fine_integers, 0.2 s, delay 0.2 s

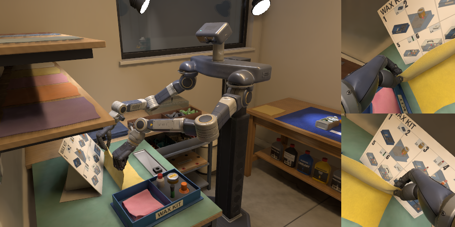R 642 -225 931, 1 14 -99, 100 1 1, 0, tips 14 40 125, 24 50 125, 7 52 127, -10 43 56, -22 42 51. L 645 16 934, 1 -8 -100, -100 6 -2, 0, tips 16 -40 124, 25 -50 126, 6 -48 125, -10 -43 56, -22 -42 51. Base. Camera 955 988 1576, -49 -80 -35, -85 53 -3
64232,-22476,93055,-21465,-21633,-1646,0,1431,3970,12523,2407,5002,12545,692,5171,12664,-1005,4253,5596,-2183,4171,5116,64466,1579,93366,21184,-22532,1090,0,1590,-3998,12447,2466,-5010,12558,615,-4790,12482,-973,-4289,5613,-2183,-4161,5062,0,0,0

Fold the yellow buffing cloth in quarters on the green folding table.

65658,-22439,93519,-21398,-21556,-1529,0,1637,5815,11857,2119,4113,12170,557,4190,12158,-1060,4206,5645,-2117,4092,5190,65807,1526,93920,21097,-22455,965,4,1678,-5595,11849,2096,-3981,12129,574,-4214,12088,-996,-4255,5599,-2147,-4166,5050,-2,10,2
